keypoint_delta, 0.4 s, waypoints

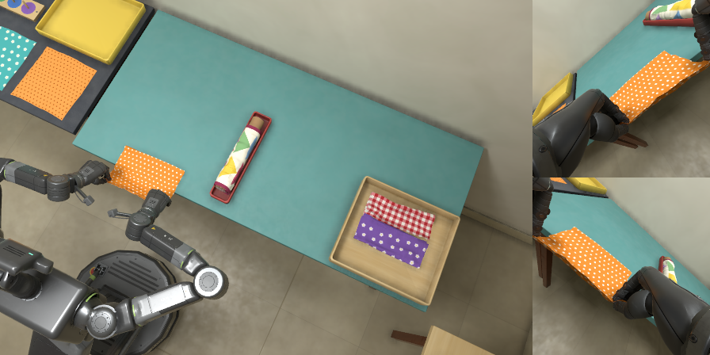R -389 1561 355, -3 100 9, 29 -8 95, 0, tips 15 38 125, 23 50 126, 5 49 126, -13 47 122, -28 49 109. L -584 1561 447, 9 100 4, -54 8 -84, 0, tips 14 -38 125, 21 -49 125, 4 -49 126, -13 -47 121, -28 -49 109. Base. Camera 1626, 1 96 28, 100 -1 0

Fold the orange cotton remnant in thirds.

R516492538489499473489504473t501515495i498492498m500495498r500501500l500500500 L517492537487498477488503477t503485495i499507497m500504498r500499500l500499500 B500500500
